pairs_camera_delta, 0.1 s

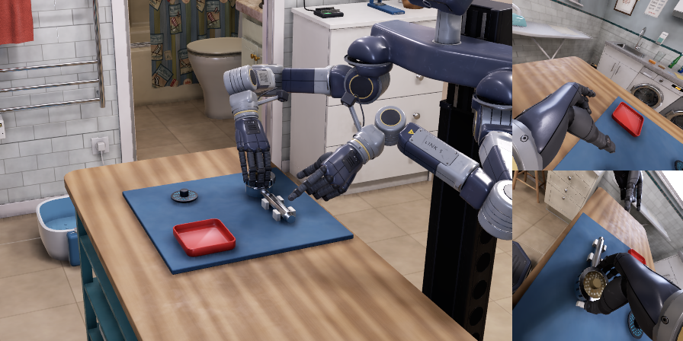R 6 11 1922, -1 92 40, 28 38 -88, 69, tips 14 7 125, 21 91 125, 4 90 125, -12 86 122, -27 84 111. L 87 31 1642, -81 46 37, 20 -38 91, 72, tips 15 12 123, 15 -106 124, 6 -44 74, -10 -40 66, -21 -39 60. Base. Camera 817, 1 -92 -39

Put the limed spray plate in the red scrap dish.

R: position x=-1 y=+1 z=+0 rotation rx=+0.2 ry=-23.5 rz=-10.0 grip=-15 thumb thumb_x=+0 thumb_y=+30 thumb_z=-4 index index_x=-1 index_y=-22 index_z=-1 middle middle_x=+0 middle_y=-10 middle_z=-1 ring ring_x=+0 ring_y=+0 ring_z=+0 little little_x=-1 little_y=+4 little_z=-1 | L: position x=+0 y=+0 z=+0 grip=-1 thumb thumb_x=+0 thumb_y=+0 thumb_z=+0 index index_x=+0 index_y=+0 index_z=+0 middle middle_x=+0 middle_y=+0 middle_z=+0 ring ring_x=+0 ring_y=+0 ring_z=+0 little little_x=+0 little_y=+0 little_z=+0 | base forward=+0 left=+0 turn_left=+0.0
